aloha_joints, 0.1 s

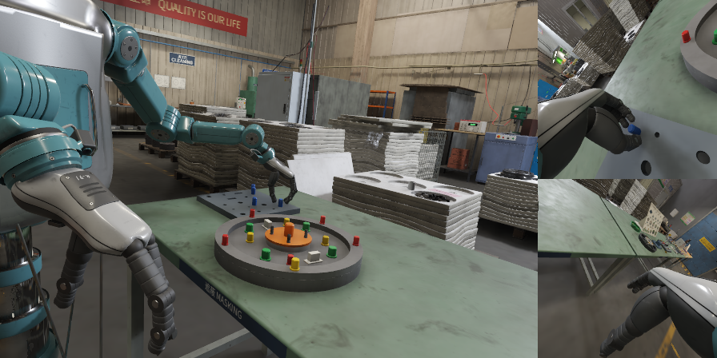R joints 19 11 -11 121 6 -96 15, 473 -206 137, 0 0 -100, 100 0 0, 96, tips 15 -12 123, 21 106 124, 4 106 125. L joints -9 48 22 88 40 -55 15, 392 602 44, 0 0 -100, -88 -47 0, 24, tips 15 -27 124, 24 -67 125, 6 -67 125. Torso joints 352. Base. Camera 693 -434 342, -31 93 -21, 94 34 9
[-0.157, 0.829, 0.379, 1.539, 0.707, -0.958, 0.256, 0.25, 0.015, -0.027, 0.124, 0.024, -0.067, 0.125, 0.006, -0.067, 0.125, 0.338, 0.196, -0.199, 2.106, 0.099, -1.672, 0.270, 1.00, 0.015, -0.012, 0.123, 0.021, 0.106, 0.124, 0.004, 0.106, 0.125, 0.352, 0.000, 0.000, 0.000]

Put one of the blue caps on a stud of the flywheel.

[-0.157, 0.830, 0.379, 1.539, 0.707, -0.958, 0.255, 0.20, 0.015, -0.032, 0.124, 0.024, -0.063, 0.125, 0.006, -0.062, 0.125, 0.338, 0.196, -0.199, 2.105, 0.099, -1.671, 0.270, 1.00, 0.015, -0.012, 0.123, 0.021, 0.106, 0.124, 0.004, 0.106, 0.125, 0.352, 0.000, 0.000, 0.000]
